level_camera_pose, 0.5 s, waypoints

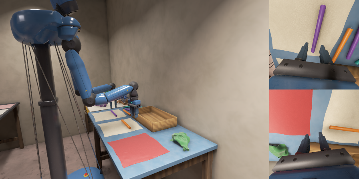R -17 389 1095, 0 100 0, -67 0 74, 32. L -244 449 1553, 1 100 0, 90 0 43, 40. Base. Camera 541, -1 17 99, 100 4 0
R496597524500600500433500574032 L439612638501600500590500543040 B500500500

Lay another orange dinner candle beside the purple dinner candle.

R496597524500600499432500573032 B510500500
